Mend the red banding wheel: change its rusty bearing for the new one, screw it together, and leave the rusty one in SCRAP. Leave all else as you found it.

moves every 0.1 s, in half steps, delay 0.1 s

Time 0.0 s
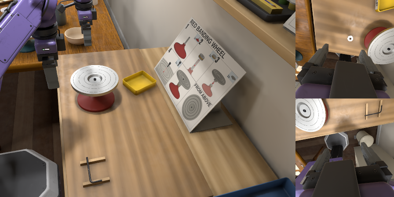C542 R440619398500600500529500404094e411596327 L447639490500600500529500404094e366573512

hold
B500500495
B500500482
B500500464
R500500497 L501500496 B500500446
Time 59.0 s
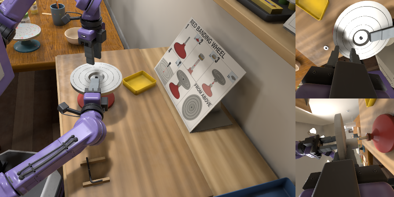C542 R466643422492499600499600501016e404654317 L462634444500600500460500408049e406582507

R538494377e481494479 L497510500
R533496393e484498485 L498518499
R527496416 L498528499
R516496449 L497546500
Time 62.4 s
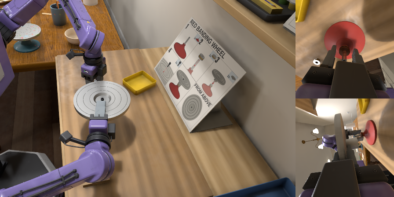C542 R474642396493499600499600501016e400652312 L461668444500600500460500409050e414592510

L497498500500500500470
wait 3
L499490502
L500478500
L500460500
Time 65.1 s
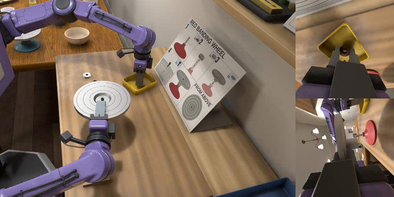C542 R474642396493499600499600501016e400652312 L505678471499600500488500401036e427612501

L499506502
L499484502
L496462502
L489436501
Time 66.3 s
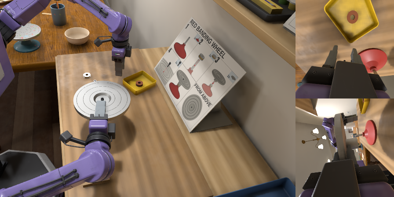C542 R474642396493499600499600501016e400652312 L480667475501600500489500401045e413597520

L342506524
L347508523
L359512522
L391518514500498503500e439514556
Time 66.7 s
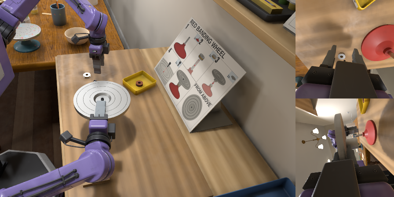C542 R474642396493499600499600501016e400652312 L460668479501600500490500400050e399595534

L426522509e463516537
L461520504
hold
hold
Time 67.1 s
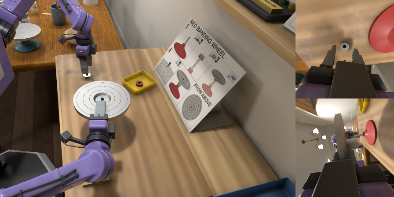C542 R474642396493499600499600501016e400652312 L446671481500600500491500400050e391597541

R497494500
hold
hold
L497514500
L497528500
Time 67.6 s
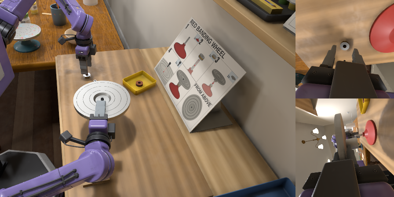C542 R474642396493499600499600501016e400652312 L446672481500600500491500400050e391597541

L496540502
L497546500
L497542500498500499500
L497532500
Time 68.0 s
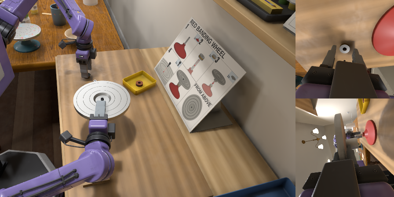C542 R474642396493499600499600501016e400652312 L446677481499600500491500400050e393598541

L497520500
hold
hold
L500500500500500500460
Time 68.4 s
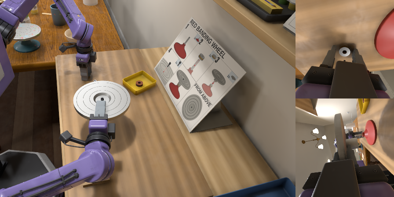C542 R474642396493499600499600501016e400652312 L445681481500600500491500400050e394599542

L500500500500500500460
L499498502500500500460
L499498502500500500490
L497498500500500500490
L497498500500500500490
hold
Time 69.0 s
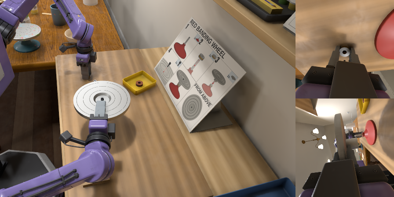C542 R474642396493499600499600501016e400652312 L446681481500600500491500400031e394600541

hold
hold
L500500500
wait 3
L500482497501502498500
L502464491e498492496
L511438470501510498500
L520420447500516500500
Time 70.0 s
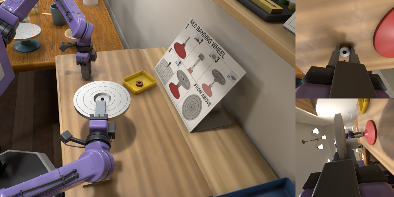C542 R474642396493499600499600501016e400652312 L446678480500600500490500400031e393599541

L530408421500522500500
L538404405500528500500
L542402395500530500500e545454413
L542406390498530499500e547462410
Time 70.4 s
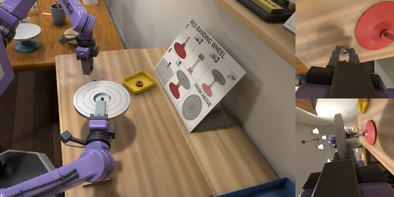C542 R474642396493499600499600501016e399652312 L451665469500600501479501402031e397592533

L544422389498530499500e550474407
L544444389498526499500e551482405
L538472399498522499500
L532494416498516499500
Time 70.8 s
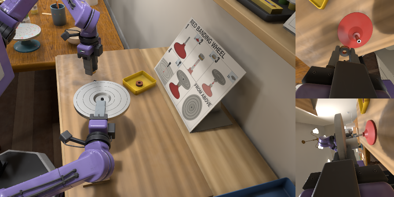C542 R474642396493499600499600501016e400652312 L457654453500600501465501406031e404587519

L521510445498510499500
L511516470
hold
L500508497
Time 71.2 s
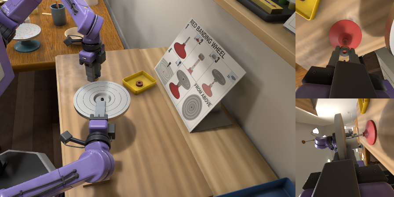C542 R474642396493499600499600501016e400652312 L461655444500600500460501408031e409587510

hold
hold
hold
L499498502
hold
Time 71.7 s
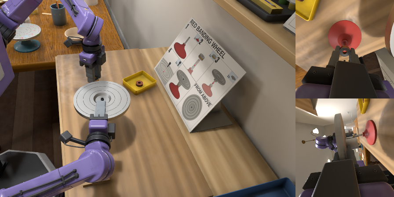C542 R474642396493499600499600501016e400652312 L461656444501600500460500408031e410588510

L499500502
L500502503
L500506503
L499512502
L499526502
L497538500
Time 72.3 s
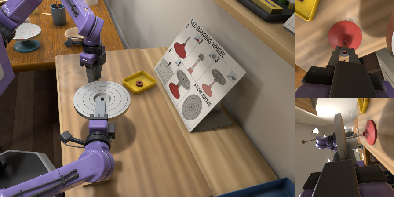C542 R474642396493499600499600501016e400652312 L461656444500600500460500408031e410588510

L499552502e517520504
L499556502
L499552502
L497540500500500500513
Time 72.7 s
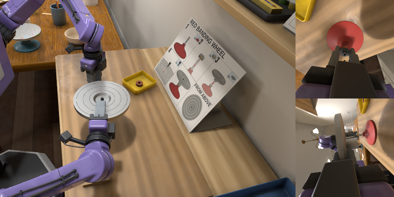C542 R474642396493499600499600501016e399652312 L461663444500600500460500408031e412590510

L499524502
L497512500
hold
L497498500
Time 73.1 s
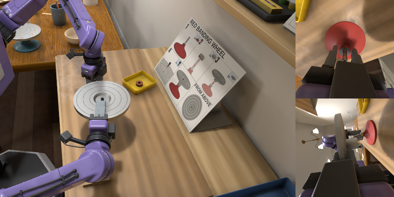C542 R474642396493499600499600501016e399652312 L461668444500600500460500408044e414592510

L497478500
L498454499
L498418499e480478499
R496494505 L498388499e473470496
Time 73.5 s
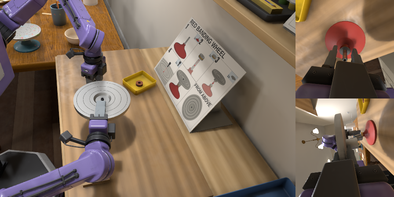C542 R474642396493499600499600501016e399652312 L461666444500600500460500408044e413591510

R492494519 L500364500e469464490
R486494540 L500356500e467460484
R475496572 L498368499e472464480
R465498598 L497392500502494501470
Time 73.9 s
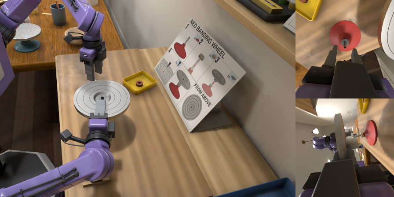C542 R474642398493499600499600501016e400652312 L461649444500600500460500408044e409586509

R460498617 L497428500500458503500
R456498627 L499460502500416500500
R455496628e528512533 L497484500500380500500e463462463
R455496628e531514538 L497494500501362498500e460462460
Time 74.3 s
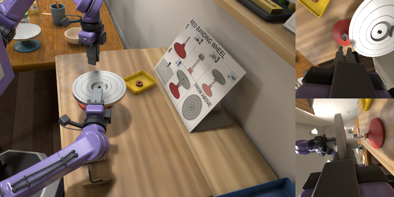C542 R469643414494499600499600501016e402653315 L461635444499600500474500403014e404581505

R457498620e531514541 L497498500500354500500
R462502608e528512538 L500498500500352500500
R470510579e520514532 L500498500500352500500
R479516548e511516522 L500498500501352498500
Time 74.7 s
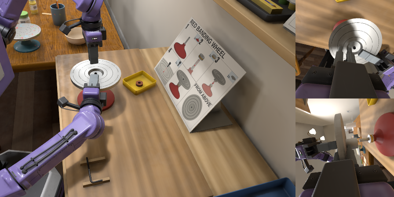C542 R463643432493499600499600501016e406655320 L461635444499600500544501410014e399575499

R488518521e504518514 L498498499501352498500
R494516508e499516507 L498498499501352498500
R496512502e497514503 L497498500501352498500
R499508502e497508500 L499498502501358498500
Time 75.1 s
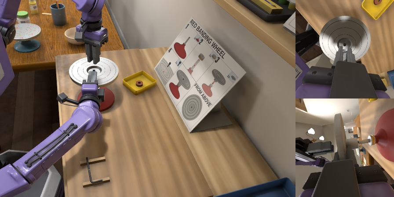C542 R461646438493499600499600501016e408656322 L461635444499600500594501466014e393571491

Re499508502 L499498502501394498500
L500498500501436498500
hold
hold
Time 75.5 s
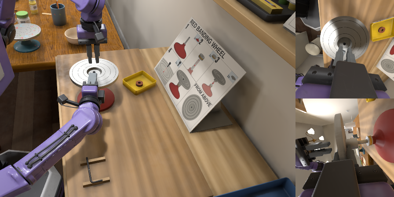C542 R461648438493499600499600501016e407657323 L461635444499600500596501527014e388569483

L497498500
hold
R497498500
R497506500
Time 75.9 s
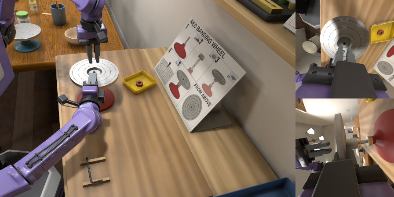C542 R461648438493499600499600501016e407657323 L461635444500600501595500531014e388569482

R497518500
R497530500
R497536500
R497534500
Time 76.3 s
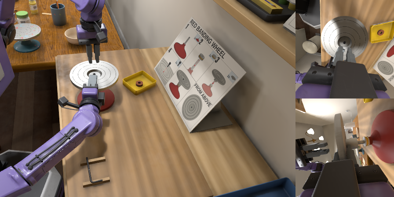C542 R461651438493499600499600501016e407658323 L461635444500600501595500531014e388569482

R497528500500500500518 L497502500
L497512500
R498510496 L497526500
R501508473e486510489 L500548500
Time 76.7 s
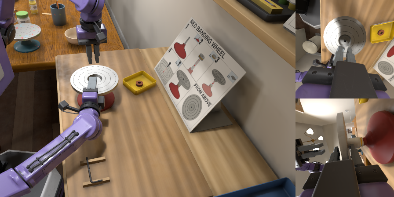C542 R461655438493499600500600501034e406660323 L461635444500600501595500531014e388569482

R507506444 L502566501
R507502408 L500568500
R508502388 L498558499
R505500399 L498538499
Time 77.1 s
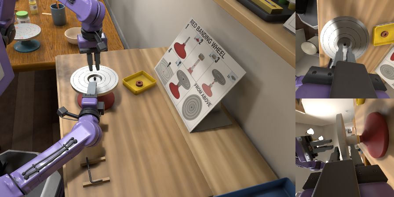C542 R462656430493499600499600501034e404661320 L461644444499600501595500531014e389570481

R504500426
R503500458
R502500481 L500502503
hold
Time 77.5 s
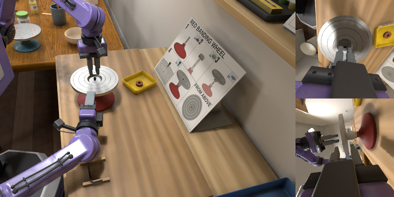C542 R462656419493499600499600501034e398659314 L461648444500600501595500531014e390570481

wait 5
R500500500
R501502498 L503500500
hold
hold
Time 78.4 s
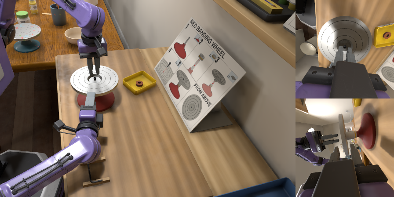C542 R462656418493499600499600501034e398659314 L461648444500600501595500531014e390570481

L500500500
hold
hold
R498502496495496493483 L500510500498498499500
R497504487490492487500 L500520500
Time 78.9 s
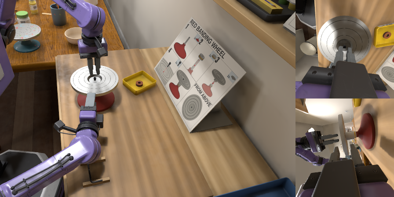C542 R463656418493499600499600501034e398659314 L461648444500600501595500531014e390570481

R496508476483486476500 L498532499
R495512468478482467500e508480499 L498536499
R496514461475480461500e510478500 L498532499
R494516457472478459500e510478500 L500526500
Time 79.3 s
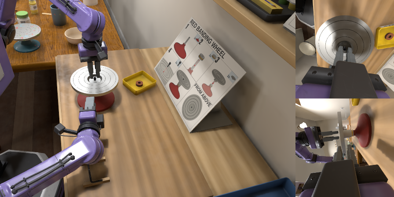C542 R462657414487508599512599494017e399657314 L461652444500600500595500532014e390570480

R494514457470476458500
R495514455470476458500 L500510500498500499486
R495514455470476455500
R497516453471476456500 L498502499500508500500
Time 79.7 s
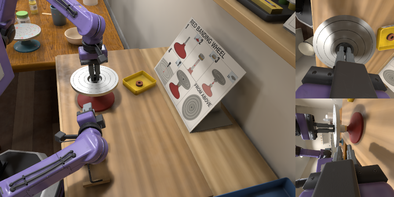C542 R461659408479526594534592482017e400653313 L461655444500600500595500532009e391571480

R498516455471476456500 L498502499500546500500
R498516455470476458500 L498502499500592500500e525510549
R499514453470476458500 L498502499500630500500
R499514453470476458500 L498502499499652502500
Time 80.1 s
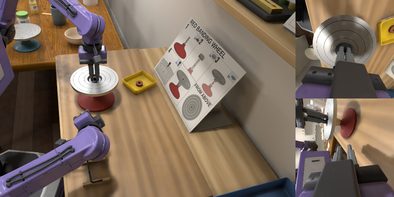C542 R461662401476545586556579475017e401649313 L461655444501600500600499508008e392571482

R501514452470476458500 L500502500499660502500e544528579
R501514452471476456500 L500502500499662502500
R501514452471478456500 L500502500500662500500e546538576
R501514452471478456500e489488488 L500502500500662500500
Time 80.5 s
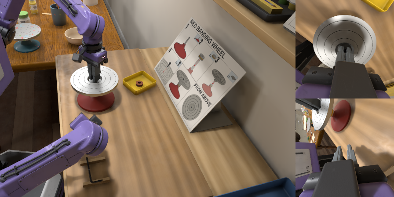C542 R461664394478562575575560472017e401645312 L461655444500600500575500434008e398574493

R502514453470478458500 L500502500500664500500
R503514451470476458500 L500502500499664502500e545552562
R505512450468476456500 L500502500499664502500
R503510451470476458500 L500502500500664500500e542558552
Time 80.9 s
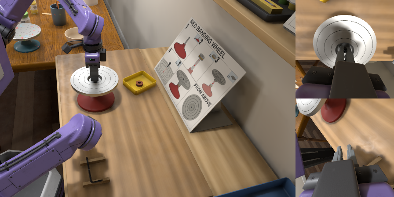C542 R461666387486577563589537474017e399643310 L461655444500600500501500400008e405580503

R505510450470476458500 L500502500500664500500
R505510450471478456500 L500502500500664500500e540560543
R506510451471476456500 L500502500500662500500
R506508451471478456500 L500502500500662500500e535562533
